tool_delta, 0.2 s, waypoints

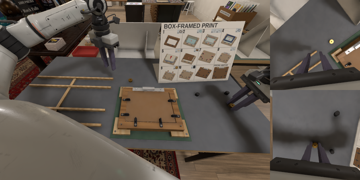R 467 408 247, 0 100 0, 4 0 100, 24. L -135 329 444, 0 100 -1, 85 0 -53, 40. Base. Camera 422, 0 77 64, 100 0 0

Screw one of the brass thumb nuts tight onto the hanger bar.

R500500488500500500485 L500500500 B500500500
